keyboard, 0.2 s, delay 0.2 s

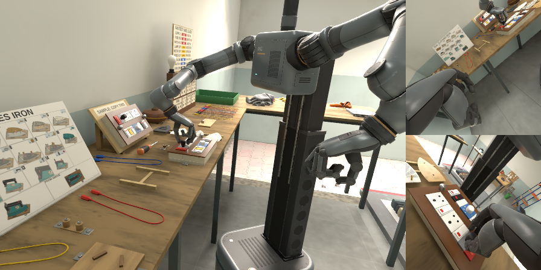R -64 383 1128, 0 100 -1, 100 0 9, 22, tips 17 27 124, 25 66 124, 6 66 124, -13 40 66. L 295 262 534, 0 100 0, 95 0 -32, 11, tips 17 -27 108, 26 -66 109, 6 -44 75, -13 -40 67. Base. Camera 463, 2 30 95, 100 -6 0

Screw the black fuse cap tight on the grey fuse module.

R> x1
